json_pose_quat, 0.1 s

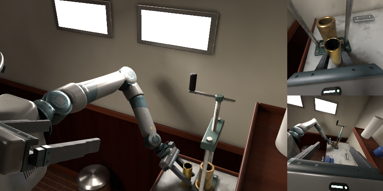R 425 -51 1588, 13 86 -49, 99 -10 8, 128. L 551 545 920, 79 1 -62, 1 -100 0, 44. Camera 738 -344 1921, -38 77 -52, 90 44 0
{"right": {"position": [0.425, -0.051, 1.588], "rotation": [0.312, -0.625, -0.593, -0.400], "gripper": 0.128}, "left": {"position": [0.551, 0.545, 0.920], "rotation": [0.002, -0.900, -0.002, -0.437], "gripper": 0.044}}

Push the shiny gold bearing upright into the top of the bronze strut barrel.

{"right": {"rotation": [0.312, -0.625, -0.593, -0.401]}, "left": {"position": [0.548, 0.545, 0.933], "gripper": 0.034}}
